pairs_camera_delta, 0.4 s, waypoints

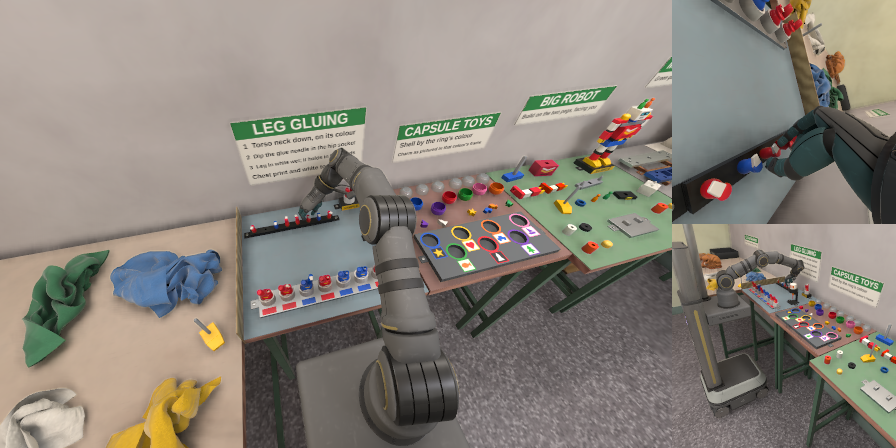R -90 -28 828, -20 46 87, -75 49 -43, 11, tips 12 23 104, 13 56 105, 5 36 63. Base. Head -15 48. Camera 1442, 0 -67 -74

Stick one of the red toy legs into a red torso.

position x=+0 y=+2 z=+1 grip=+1 thumb thumb_x=+0 thumb_y=-1 thumb_z=+0 index index_x=+0 index_y=+1 index_z=+0 middle middle_x=+0 middle_y=+0 middle_z=+0 | base forward=+0 left=+0 turn_left=+0.0
